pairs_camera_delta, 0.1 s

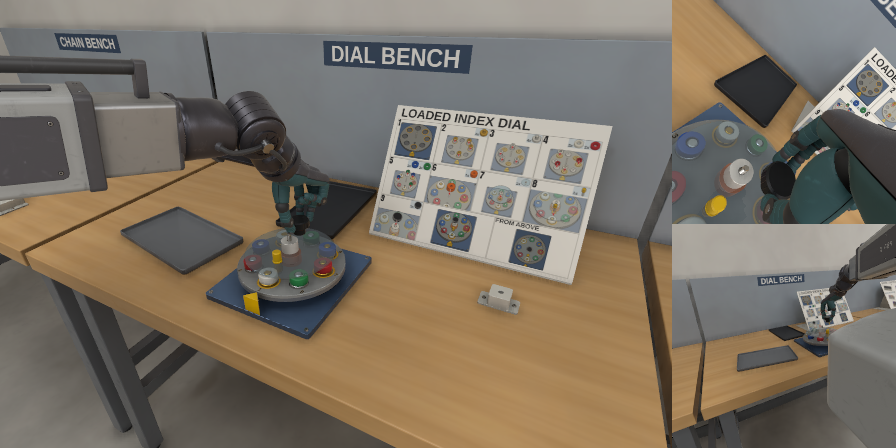R -67 -7 719, 3 87 49, 42 -46 78, 31, tips 16 24 122, 24 70 123, 6 71 123, -8 29 64, -17 31 57. Base. Camera 494, -3 -87 -50

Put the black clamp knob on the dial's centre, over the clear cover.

position x=-20 y=-5 z=+19 rotation rx=+0.3 ry=-3.7 rz=-1.5 grip=-14 thumb thumb_x=+0 thumb_y=+10 thumb_z=-2 index index_x=-1 index_y=-7 index_z=-1 middle middle_x=+0 middle_y=-4 middle_z=-1 ring ring_x=+0 ring_y=+0 ring_z=-1 little little_x=+1 little_y=+0 little_z=+1 | base forward=+0 left=+0 turn_left=+0.0
